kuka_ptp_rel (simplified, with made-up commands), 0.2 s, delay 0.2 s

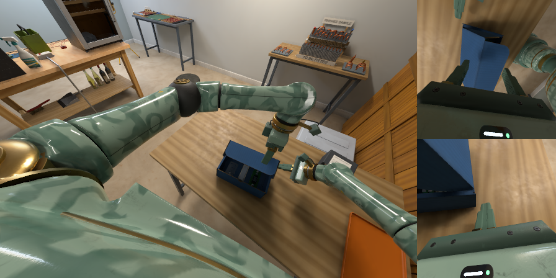R joints 54 30 -80 58 130 -44 -90, 545 -122 58, 23 70 -68, 95 -2 30, 0. L joints 81 4 -84 75 121 -115 18, 448 -26 243, -12 0 -99, -99 1 12, 74. Torso joints 432. Base. Camera 105 35 663, 55 29 -78, 46 -89 0

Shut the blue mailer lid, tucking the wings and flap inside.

R: PTP_REL {A1 -0.45, A2 -1.23, A3 -0.25, A4 -0.45, A5 -0.95, A6 1.13, A7 0.16}
L: PTP_REL {A1 -1.27, A2 -0.18, A3 -0.29, A4 -0.40, A5 -2.14, A6 1.00, A7 -0.81}
